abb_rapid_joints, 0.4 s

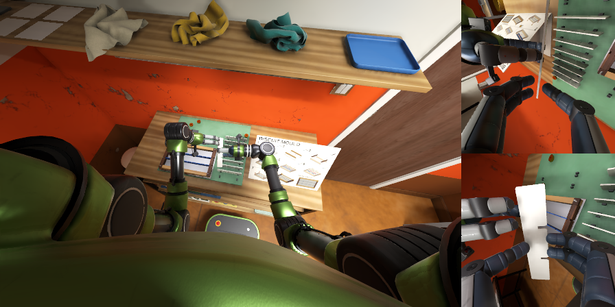R joints -19 3 90 91 -80 72, 457 132 1040, 10 81 -58, 37 -57 -74, 23, tips 0 -21 129, 12 20 130, -12 20 130. L joints 10 -5 123 11 -98 -89, 489 161 1080, 34 -73 -59, 17 67 -72, 12, tips 0 15 145, 12 -14 147, -12 -14 146. Torso joints 768. Base. Camera 96 12 1754, 45 8 -89, 18 -98 0
T_ROB_R: MoveAbsJ [-19.1,3.0,89.9,91.5,-80.0,71.8], vmax, fine, tool0;
T_ROB_R: g_MoveTo 23.1;
T_ROB_R: Set_thumb [0.0,-20.6,129.5];
T_ROB_R: Set_index [11.5,19.5,130.2];
T_ROB_R: Set_middle [-11.5,19.5,130.1];
T_ROB_L: MoveAbsJ [9.9,-4.7,123.5,11.1,-98.3,-89.4], vmax, fine, tool0;
T_ROB_L: g_MoveTo 12.1;
T_ROB_L: Set_thumb [0.0,15.1,145.2];
T_ROB_L: Set_index [11.5,-14.0,146.5];
T_ROB_L: Set_middle [-11.5,-14.1,146.5];
Set_torso [767.8];
Set_base [0.0,0.0,0.0];

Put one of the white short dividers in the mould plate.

T_ROB_R: g_MoveTo 8.2;
T_ROB_R: Set_thumb [0.0,-15.1,126.2];
T_ROB_R: Set_index [11.5,15.6,128.9];
T_ROB_R: Set_middle [-11.5,15.1,128.3];
T_ROB_L: MoveAbsJ [8.5,-4.8,122.0,11.0,-96.5,-88.3], vmax, fine, tool0;
T_ROB_L: g_MoveTo 12.2;
T_ROB_L: Set_thumb [0.0,15.2,145.2];
T_ROB_L: Set_index [11.5,-13.3,146.7];
T_ROB_L: Set_middle [-11.5,-14.2,146.4];
Set_base [0.0,-0.1,0.0];
